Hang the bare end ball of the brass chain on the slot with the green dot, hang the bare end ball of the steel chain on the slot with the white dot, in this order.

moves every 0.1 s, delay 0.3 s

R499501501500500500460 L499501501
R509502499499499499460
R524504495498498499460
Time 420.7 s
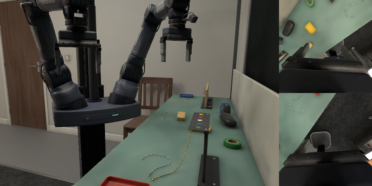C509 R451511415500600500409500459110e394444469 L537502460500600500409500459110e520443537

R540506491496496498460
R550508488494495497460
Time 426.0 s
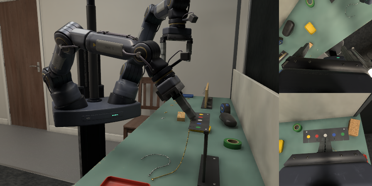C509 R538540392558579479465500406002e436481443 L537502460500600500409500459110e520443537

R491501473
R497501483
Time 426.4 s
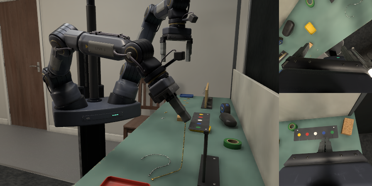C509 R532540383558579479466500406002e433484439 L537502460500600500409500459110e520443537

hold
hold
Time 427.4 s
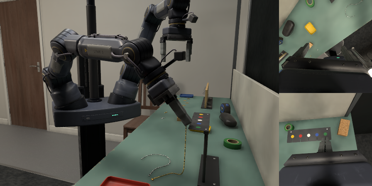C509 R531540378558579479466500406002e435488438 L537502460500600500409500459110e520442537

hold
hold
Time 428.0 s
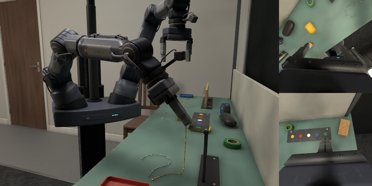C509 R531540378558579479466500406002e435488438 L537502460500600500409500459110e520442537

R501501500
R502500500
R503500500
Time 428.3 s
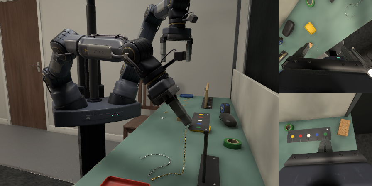C509 R531540378558579479466500406002e435488438 L537502460500600500409500459110e520442537

R503501499
R503501499
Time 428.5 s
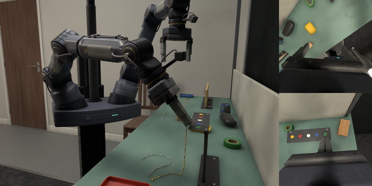C509 R532540378558579479465500406002e435488438 L537502460500600500409500459110e520442537

R503500499
R503500500
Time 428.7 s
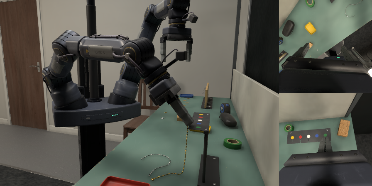C509 R533540377558579479466500406002e436489438 L537502460500600500409500459110e520442537

R502500500
R502500500
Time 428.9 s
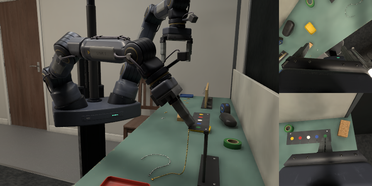C509 R533540377558579479466500406002e438490438 L537502460500600500409500459110e520442537

hold
hold
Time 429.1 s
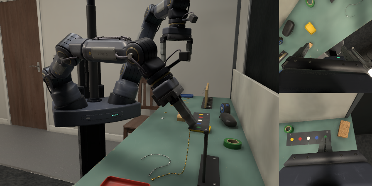C509 R534540377558579479466500406002e439492439 L537502460500600500409500459110e520442537

hold
R498500501500500500513
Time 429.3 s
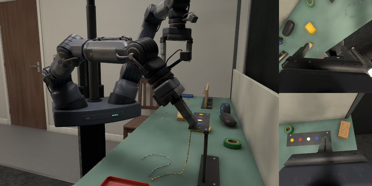C509 R535540376558579479466500406002e440492439 L537502460500600500409500459110e520442537

hold
hold
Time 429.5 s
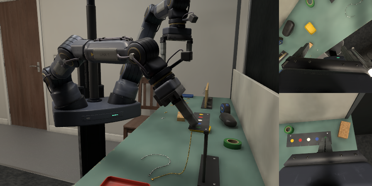C509 R535540376558579479466500406002e440493439 L537502460500600500409500459110e520442537

hold
hold
hold
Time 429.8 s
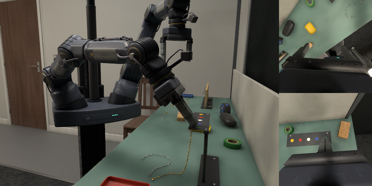C509 R535540376558579479466500406002e440493439 L537502460500600500409500459110e520442537

hold
R497496501
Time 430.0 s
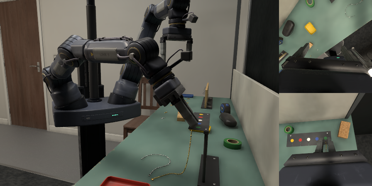C509 R535540376558579479466500406015e440493439 L537502460500600500409500459110e520442537

R496492502500500500510
R496487502
R496487502
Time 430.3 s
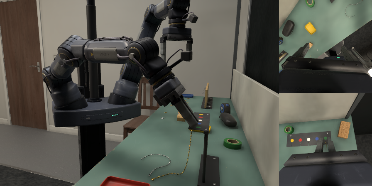C509 R535540376558579479466500406015e440493439 L537502460500600500409500459110e520442537

R497491501
hold
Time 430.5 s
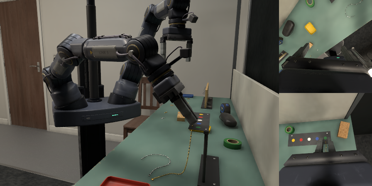C509 R534538377558579479466500406015e440492439 L537502460500600500409500459110e520442537

hold
hold
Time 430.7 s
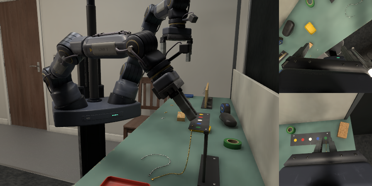C509 R534535377558579479466500406025e440490439 L537502460500600500409500459110e520442537

R498500502
hold
R498500501
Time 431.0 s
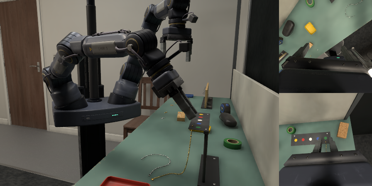C509 R534535377558579479466500406025e440490439 L537502460500600500409500459110e520442537

hold
R497501501500499501500
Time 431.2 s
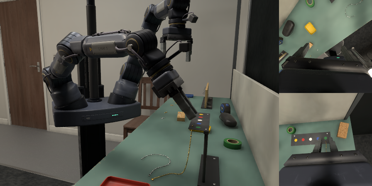C509 R534535377558579479466500406025e439490439 L537502460500600500409500459110e520442537

R488500505501494503500
R478500510502488507500
